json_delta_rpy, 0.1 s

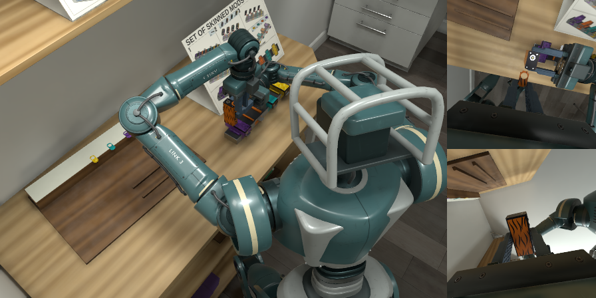R 439 112 984, -57 82 0, -82 -57 1, 37. L 386 102 1058, 0 2 -100, 56 -83 -1, 17. Base. Camera -337 350 1876, 58 -15 -80, -29 -96 -3

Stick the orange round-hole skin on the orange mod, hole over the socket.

{"right": {"grip": 0.00}, "left": {"position": {"x": 0.6, "y": -0.7, "z": 0.0}, "grip": 0.14}}
